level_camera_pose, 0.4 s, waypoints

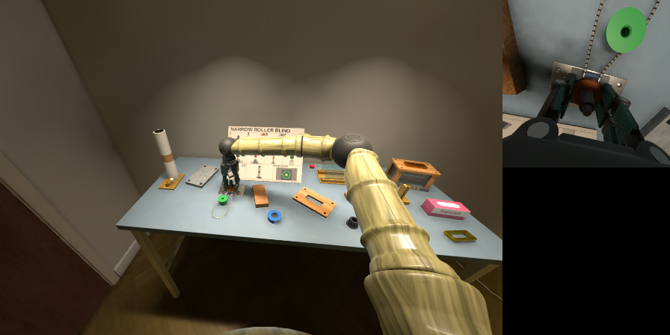R -105 576 682, 0 100 0, -99 0 14, 45. Head -11 34. Camera 609, 0 56 83, 100 0 0
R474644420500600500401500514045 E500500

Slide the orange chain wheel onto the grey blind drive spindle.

R474646420500600500400500506038
